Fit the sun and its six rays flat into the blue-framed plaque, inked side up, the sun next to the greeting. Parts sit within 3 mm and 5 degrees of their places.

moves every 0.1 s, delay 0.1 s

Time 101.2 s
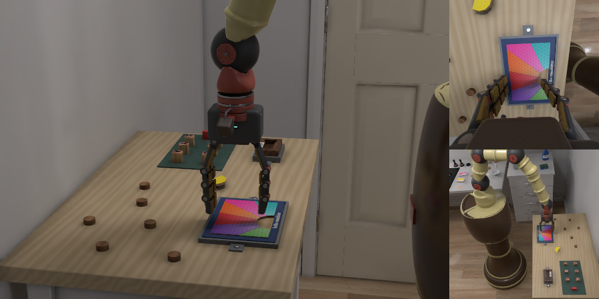C519 R504620534501600499598499480080e550458515

R493496541500513500461
R490498555500517500500
R488499565501520500500
R488498567501521500500
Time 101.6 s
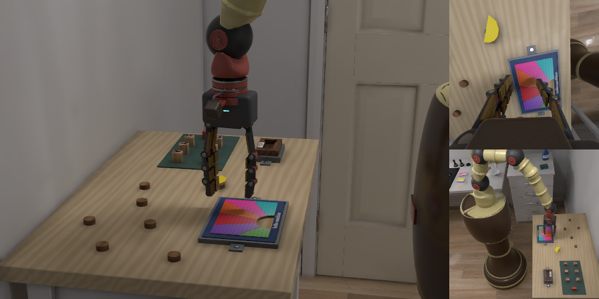C519 R501617549501600498593499463054e550460524

R490499560501520500500
R492500550502517501500
R495503534502511501500
R497504519502506500500
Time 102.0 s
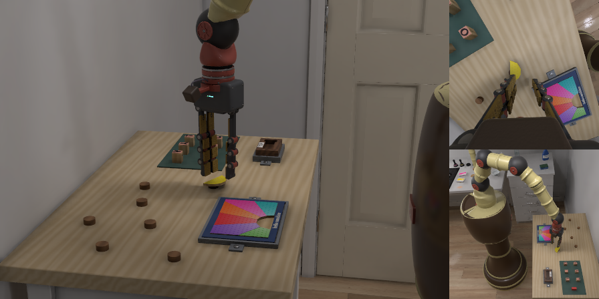C519 R496618575501600498579499439039e549466537

R499504507501503500500
hold
R501500499
hold
